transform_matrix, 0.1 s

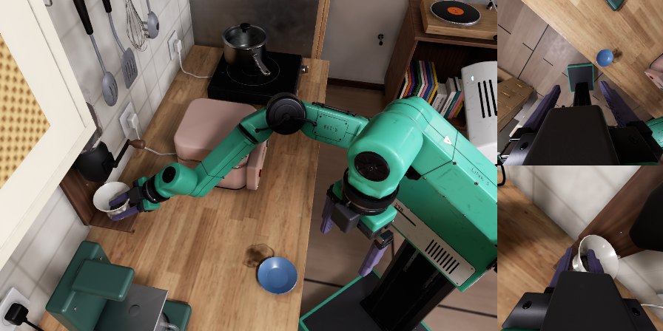R 670 -524 111, 68 -44 -59, -23 -89 40, 30. L 391 -24 402, 0 0 -100, 0 -100 0, 80. Camera 684 138 949, -36 -54 -76, -84 55 0
right matrix: 0.697 -0.234 0.678 0.670 0.135 -0.886 -0.444 -0.524 0.704 0.401 -0.585 0.111; gripper: 0.030
left matrix: 1.000 0.000 -0.002 0.391 0.000 -1.000 0.002 -0.024 -0.002 -0.002 -1.000 0.402; gripper: 0.080

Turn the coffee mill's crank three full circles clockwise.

right matrix: 0.697 -0.235 0.677 0.651 0.134 -0.886 -0.444 -0.514 0.704 0.401 -0.586 0.127; gripper: 0.037
left matrix: 1.000 0.000 -0.001 0.391 0.000 -1.000 0.001 -0.024 -0.001 -0.001 -1.000 0.402
